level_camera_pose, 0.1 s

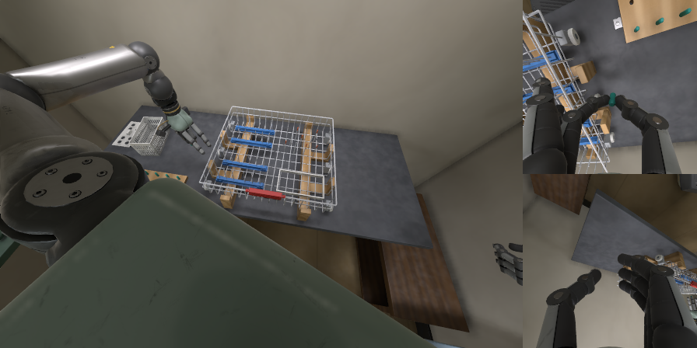R 616 468 62, -13 77 63, -91 16 -38, 25, tips 0 -22 145, 23 20 147, 0 21 146, -23 20 147. L -295 542 498, 8 100 -5, -86 10 51, 5, tips 0 16 144, 23 -89 140, 0 -6 146, -23 -79 145. Base. Camera 734, 0 85 53, 100 0 0
R654617266487577563409516462025t500500500i500500500m500500500r500500500 L426636374508600495414510551005t500500500i500500500m500500500r500500500 B500500500

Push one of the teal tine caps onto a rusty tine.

R654617265487576563409516462025i500501500 L430635375509600495415510552000t500492497m500511495
